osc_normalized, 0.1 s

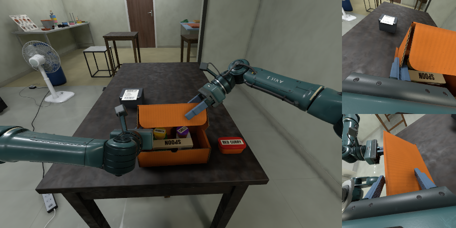R 536 -84 176, -18 79 -59, 95 -2 -32, 81. L 507 83 124, 88 -2 -47, -3 -100 -2, 2. Base. Head -3 36. Camera 117 -5 469, 81 -4 -58, -6 -100 0

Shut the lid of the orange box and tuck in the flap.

[0.019, -0.005, -0.020, 0.041, 0.044, -0.015, -0.45, 0.000, 0.000, 0.000, 0.000, 0.000, 0.000, 1.00, 0.000, 0.000, 0.000, 0.000, 0.000]
